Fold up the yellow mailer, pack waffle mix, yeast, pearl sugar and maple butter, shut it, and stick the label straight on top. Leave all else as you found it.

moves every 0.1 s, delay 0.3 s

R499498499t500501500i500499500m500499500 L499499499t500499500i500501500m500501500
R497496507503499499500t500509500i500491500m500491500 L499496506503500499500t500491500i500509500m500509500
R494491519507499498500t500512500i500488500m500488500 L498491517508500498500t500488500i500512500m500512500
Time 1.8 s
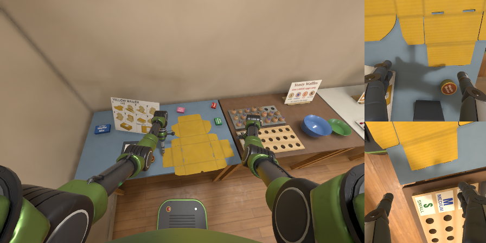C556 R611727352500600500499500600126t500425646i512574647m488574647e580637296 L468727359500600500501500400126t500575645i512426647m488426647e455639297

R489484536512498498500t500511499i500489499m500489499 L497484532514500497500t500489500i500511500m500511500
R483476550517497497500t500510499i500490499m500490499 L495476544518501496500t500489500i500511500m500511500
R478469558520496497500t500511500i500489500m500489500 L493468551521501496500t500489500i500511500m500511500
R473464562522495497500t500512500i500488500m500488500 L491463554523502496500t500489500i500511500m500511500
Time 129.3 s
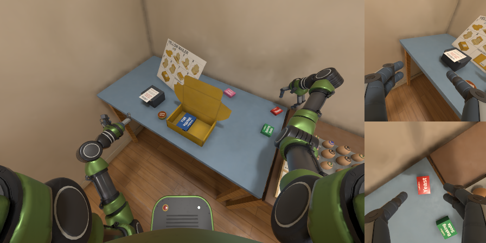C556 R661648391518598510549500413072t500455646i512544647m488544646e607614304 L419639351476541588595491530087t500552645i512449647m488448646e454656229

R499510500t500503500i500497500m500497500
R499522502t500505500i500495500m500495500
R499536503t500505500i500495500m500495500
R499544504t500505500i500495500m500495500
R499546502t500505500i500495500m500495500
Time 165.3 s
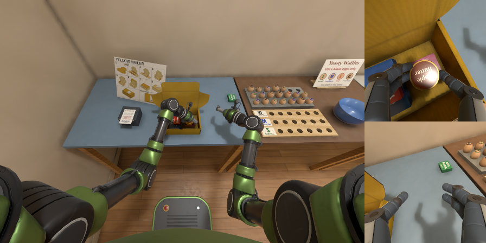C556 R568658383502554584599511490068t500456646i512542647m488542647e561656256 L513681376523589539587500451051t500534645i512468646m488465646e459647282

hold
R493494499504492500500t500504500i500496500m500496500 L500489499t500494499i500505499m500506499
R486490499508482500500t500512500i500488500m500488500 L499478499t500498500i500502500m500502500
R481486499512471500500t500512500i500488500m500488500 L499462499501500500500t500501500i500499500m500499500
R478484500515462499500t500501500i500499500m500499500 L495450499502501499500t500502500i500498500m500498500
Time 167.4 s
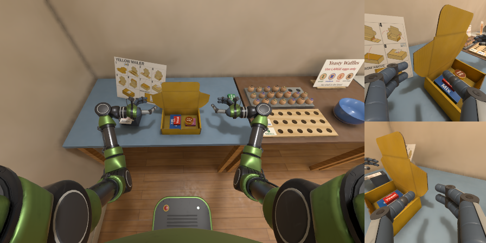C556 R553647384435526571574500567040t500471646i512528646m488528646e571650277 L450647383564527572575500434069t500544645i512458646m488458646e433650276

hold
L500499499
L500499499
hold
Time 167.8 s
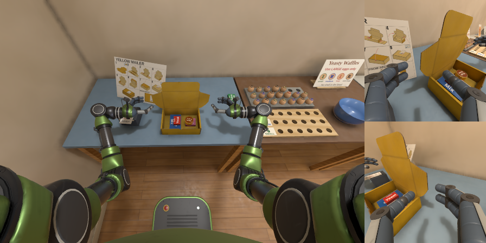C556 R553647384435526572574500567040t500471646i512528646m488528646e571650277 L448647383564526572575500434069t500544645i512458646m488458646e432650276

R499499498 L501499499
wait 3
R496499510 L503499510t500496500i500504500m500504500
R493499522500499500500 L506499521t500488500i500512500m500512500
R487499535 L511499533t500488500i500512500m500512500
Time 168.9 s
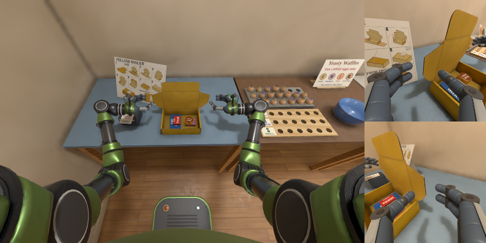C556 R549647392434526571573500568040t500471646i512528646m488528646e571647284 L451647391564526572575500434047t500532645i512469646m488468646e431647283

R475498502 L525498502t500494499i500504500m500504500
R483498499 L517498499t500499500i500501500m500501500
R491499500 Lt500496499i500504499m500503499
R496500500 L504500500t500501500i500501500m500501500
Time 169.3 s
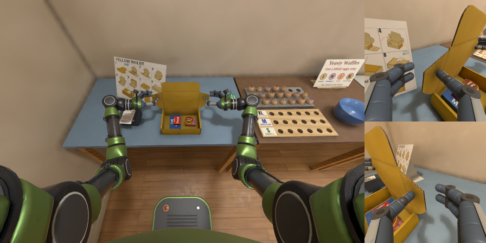C556 R540647398434526571573500568040t500471646i512528646m488528646e569645287 L459647397564526572575500434041t500529645i512471646m488471646e434646285

hold
Lt500502501
hold
R500499498500502500500t500504500i500497500m500496500 L500499498500498500500t500497500i500503500m500504500
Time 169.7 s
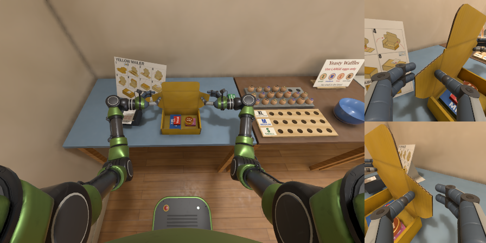C556 R538647398435526571573500568040t500471646i512528646m488528646e568646287 L462647397564526573575500434038t500528645i512473646m488473646e435646285

R499499496500513500500t500505500i500496500 L501499497500488500500t500495500i500504500
R498500494500524500500t500505500i500496500m500496500 L502499494500476500500t500495500i500504500m500505500
R496499490500530500500t500505500i500496500m500496500 L504499490500470500500t500495500i500504500m500504500
R494498486500529500500t500505500i500496500m500496500 L506498486500470500500t500501500i500504500m500504500
R492497486500526500500t500505500i500496501m500496501 L508498486500474500500i500504500m500504500
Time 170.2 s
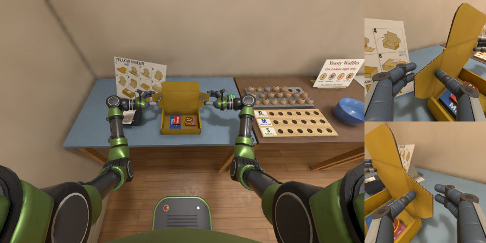C556 R538648398439526575578500563034t500474646i512525646m488525646e566648281 L462647397559526576579500439033t500526646i512475646m488476646e437648280

R491498487499523500500t500506500i500496500m500501500 L510498487499477501500i500504500m500499500
R489498489497524499500i500495500 L511499489497476501500i500504500
R487499489495526499500t500506500i500499500m500498499 L514499489495474501500t500495499m500505499
R485499489494528499500t500506500m500498499 L516498489494472501500t500484495i500512496m500515496
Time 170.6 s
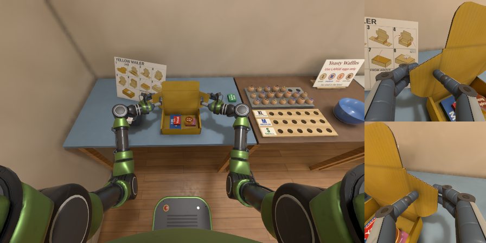C556 R537648396462527588592500540027t500478646i512521646m488523647e561653270 L463647395536527589593500463029t500525646i512479646m488478647e442653269

R484497490492529500500t500505498i500495498m500494498 L518497490492472500500t500474489i500521492m500524492
R484495489490522500500t500514493i500485495m500485496 L517494489490478500500t500476488i500522491m500524491
R486493489488515501500t500522487i500477492m500478493 L515493489488485499500t500483492i500516494m500521492
R487493489486508501500t500522487i500479492m500478492 L512492490486491499500i500514495m500519493
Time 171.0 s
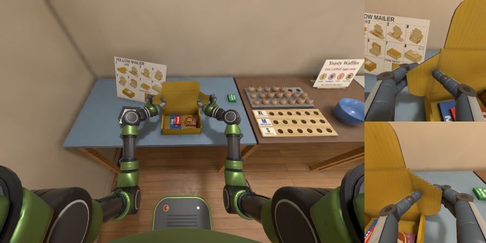C556 R534648393487532594599500513022t500485646i512521647m488527647e558656260 L465647392510532594599500489022t500519644i512481646m488479646e446656259

R488494491485506501500i500482492m500481492 L512493492485494498500
R488495494485507501500t500515492i500482492 L512495494485493498500t500486493i500514494m500519491
R487496496486509502500m500484494 L513496496487491498500t500485493i500514494m500519491
R488499494491511502500 L512499494491489498500i500515494
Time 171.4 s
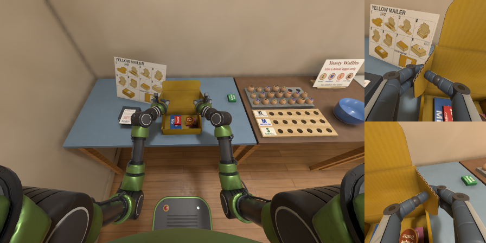C556 R530646389506545589600500493000t500499639i512511644m488515644e555656260 L470646388491545589600500510000t500506639i512493643m488490645e449656259

R489501491497511502500t500515491i500481491 L511501491497489497500t500484492m500519491
R491506484508509502500t500516491 L509506484507491498500i500516492
R493510477517506502500 L507510478517495498500t500483491i500517492m500520490
R495515473524499500500 L505514474524501500500
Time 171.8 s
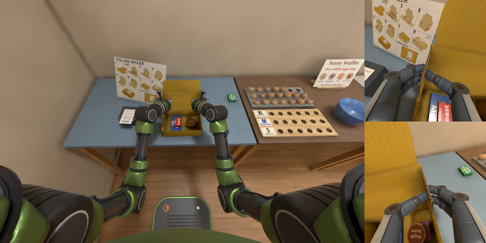C556 R527646388513555582599501484000t500498640i512511644m488514644e553655264 L473646387485555582598500518000t500506640i512493644m488491645e450655262

R497519472527493499500 L504518472527507502500
R500522474526489496500 L501522475526511504500
R502525477524487495500t500517489i500479491 L499525478524513506500
R503527480521486493500 L497527481521514507500
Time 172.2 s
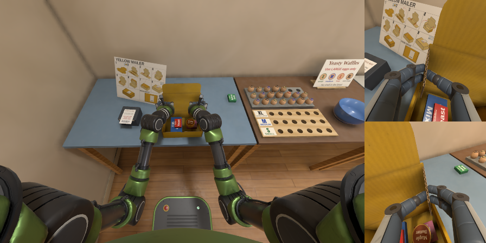C556 R525648383518544588597505477000t500498641i512511644m488513644e554657253 L475647382480544588597495525000t500507641i512493644m488492645e449657252

R503529482518485492500i500478490m500488495 L497529483518515509500
R502529485516486491500 L498530486516514509500m500517491
R501529487516488491500 L499530488515512509500
R499528488516491493500 L500530489515509507500
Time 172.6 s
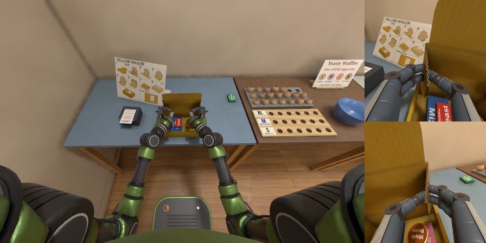C556 R525653376506515599600504493000t500498641i512513644m488512644e559657236 L475653375492514599600496509000t500507642i512492644m488493645e445657234

R499527489516494495500 L501529490515506505500
R499525491514496496500 L500527492514503504500
R501522493512498498500t500518488i500476490m500490496 L499525493512502503500
R501517495509499498500 L498520496508501502500
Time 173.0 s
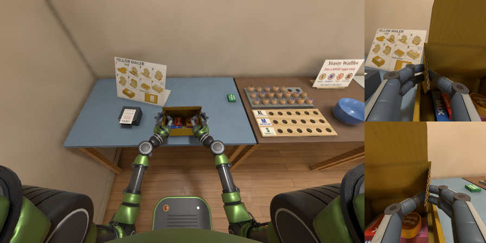C556 R526660371496499600600497504000t500497641i512513644m488511644e559657231 L474659371502498600600504498000t500507642i512492643m488494644e445657230

R502511498505499499500 L498514498t500481489
L498508499
L499505500
hold
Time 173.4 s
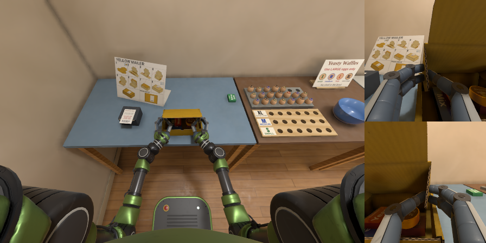C556 R527667368494484598600493505000t500497641i512513644m488511644e559657231 L474666368504483598600507497000t500507642i512492643m488494644e445657229

hold
Lt500483490i500515494m500515492
Lt500492496i500507498m500507497
Lt500501500i500500501m500499500
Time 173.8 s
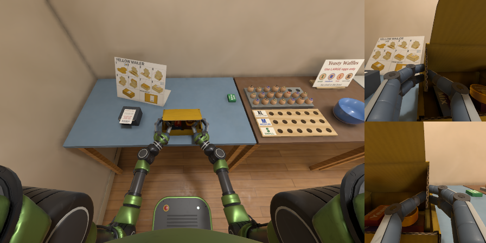C556 R527668368494483598600493505000t500497641i512513644m488511644e558657231 L473666367504482598600508497000t500507642i512493643m488494644e445657229

Lt500502500i500499500m500498500
Lt500503500i500498499m500498499
Rt500519487i500478491m500490496 Lt500504500i500498499m500497499
Lt500509501i500492500m500489500
Lt500510502i500490501m500487501
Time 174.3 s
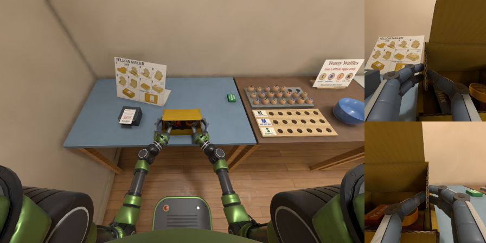C556 R527668368494483598600493505000t500497641i512512644m488511644e558657231 L473667367504483598600508497002t500509642i512489645m488491645e445657229

Lt500508503i500489502m500487502
Lt500505502i500495501m500495501
Lt500503501i500499501m500500501
L500499492
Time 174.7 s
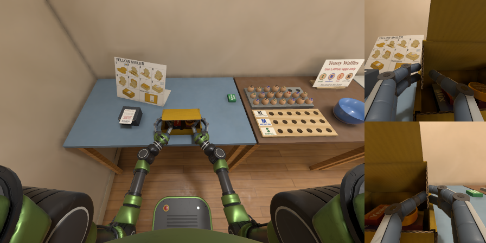C556 R527667368493483598600493505000t500497641i512512644m488512645e558657231 L473667367505483598600508497018t500517643i512482645m488482645e445657229

L500499482
L500499467t500501500
L501499454
L501498442499500507500
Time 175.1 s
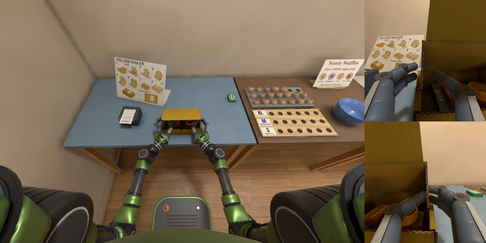C556 R527667368493483598600493505000t500497641i512512644m488512645e558657231 L473667367505483598600508497028t500522645i512477646m488477647e445657229

L502497434496500518500
L504492440494501527500
L508486453493501531500
L510482466493501533500
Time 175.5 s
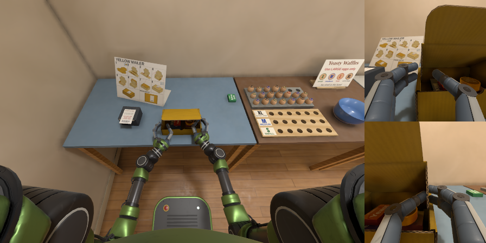C556 R527667368493483598600493505000t500497641i512512644m488512645e558657231 L474667355505484599600509496029t500523645i512478646m488478647e444654217

L512478479493501532500
L513476488493500532500
L513474495493500531500
L515472499493500535500
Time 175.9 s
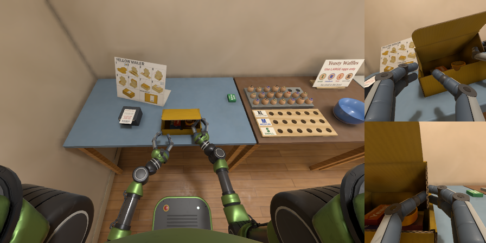C556 R527667368493482598600493506000t500497641i512512644m488511645e558657231 L477665339510494599592538493029t500523645i512478646m488478647e438648201

L518468502492500539500
L521465504491499544500
L524464506490498546500
L530464510490498547500
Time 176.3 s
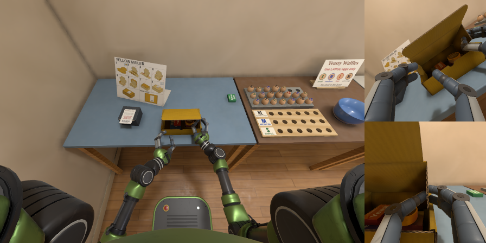C556 R527667368493482598600493506000t500497641i512512644m488512645e558657231 L483656335513507599570570486029t500523645i512478646m488478647e430648206

L537465513490498546500
L539474520491498537500
L537486528493498526500
L526499531
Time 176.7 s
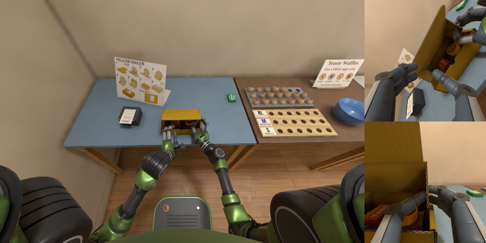C556 R527667368493482598600493506000t500497641i512512644m488512645e559657231 L492646338506522597528593477029t500523645i512478646m488478647e437656232

L514508530498500507500
L505509522
hold
hold
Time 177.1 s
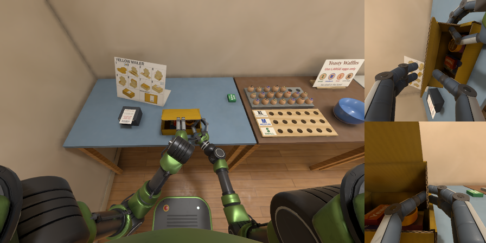C556 R527667368493482598600493506000t500497641i512512644m488511645e558657231 L501642345498529596503596471029t500523645i512478646m488478647e451657247

hold
hold
Lt500499500i500502500m500503500
Lt500496500i500505500m500505500
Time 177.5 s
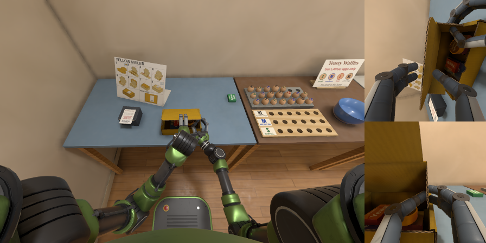C556 R527667368493482598600493506000t500497641i512512644m488511645e558657231 L503644351497529596501596471029t500523645i512478646m488478647e454657250

Lm500505500
Lt500496500i500505500m500505500
Lt500496500i500505500m500505500
Rt500520486m500491496 Lt500496500i500505500m500505500
Lt500496501i500505500m500506500
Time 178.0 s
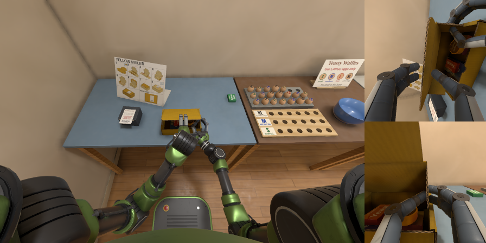C556 R527667368493482598600493506000t500497641i512512644m488511645e558657231 L503644351497529596501596471021t500520645i512482646m488482647e454657250

Lt500496501i500505500m500506500
Lt500495500i500505500m500506500
Lt500494500i500505500m500506500
Lt500494500i500505500m500500499
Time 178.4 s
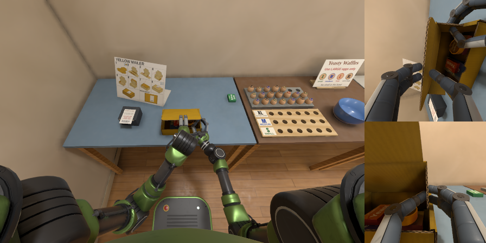C556 R527667368493482598600493506000t500497641i512512644m488512645e558657231 L503644351497529596501596471012t500516645i512487647m488487647e454657250

Lt500495500i500505500m500499499
Lt500498499i500502499m500505499
Lt500495497i500504498m500509498
Lt500492495i500507496m500510496
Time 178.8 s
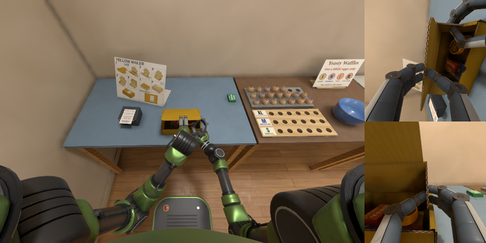C556 R527668368493482598600493506000t500497641i512512644m488512645e558657231 L503644351497529596501596471001t500510646i512492647m488492647e454657250

hold
Lm500508497
hold
L499500499
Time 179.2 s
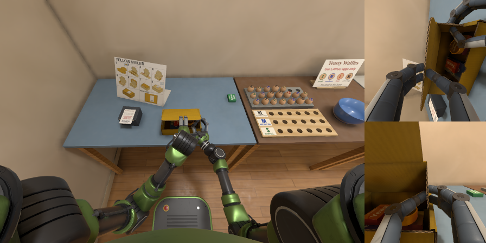C556 R527668368493482598600493506000t500497641i512512644m488512645e558657231 L503644351497529596501596471000t500509645i512493646m488493647e454657250

L498503499505500500500
L496508499511500500500
L495514497517500500500
L495520496520500500500
L496524496519500501500
L498527497516500501500
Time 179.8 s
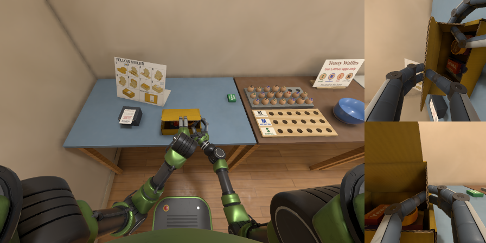C556 R527668368493482598600493506000t500497641i512512644m488511645e558657231 L502645351497523597500597477000t500508644i512492646m488493647e452657248

L498528500t500495499i500508497m500510496
L499528503
L499526507
L499523509
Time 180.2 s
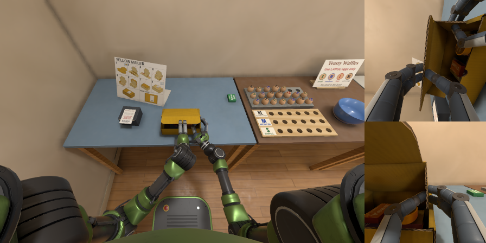C556 R527668368493483598600493506000t500497641i512511644m488511644e558657231 L502651350497504600500600496000t500507644i512491646m488492648e444657240

L499517508
L499511506
Rt500521485i500480492m500492497
Lt500491496i500506498
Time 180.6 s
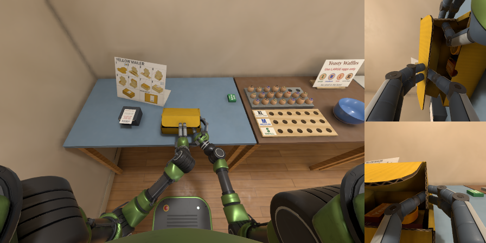C556 R527668368493483598600493506000t500497641i512511644m488511644e558657231 L502659351497501600500600499000t500509646i512492646m488492647e442657238

hold
hold
Rt500513491i500487495m500495498
Rt500502499i500498500m500499500
Rt500499500i500501500m500501500
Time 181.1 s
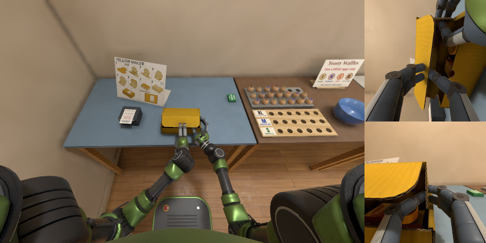C556 R527668368493483598600493506000t500496641i512511644m488512645e558657231 L502660352497500600500600500001t500510646i512492646m488492647e442657238

Rt500498500i500502500m500503500
R500499499t500498500i500503500m500504500
Rt500491500i500507500m500507500
Rt500485502i500510501m500508501
Rt500486502i500507501
Rt500491502i500503501m500504501
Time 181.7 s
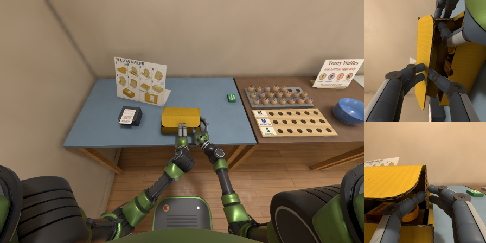C556 R527668368493483598600493506003t500493642i512514645m488514645e558657231 L502660352497501600500600499000t500510646i512492646m488493647e442657238

Rt500495502i500501501
R500499495
R499499484
R502499470
